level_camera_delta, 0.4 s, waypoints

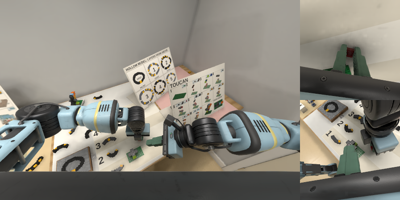R 0 419 152, -79 61 8, 11 1 99, 0. L -58 574 236, -1 100 0, 100 1 1, 15. Base. Head 0 48. Camera 589, 0 74 67, 100 0 0

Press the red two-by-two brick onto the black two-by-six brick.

R497536500 L500462500500506500485
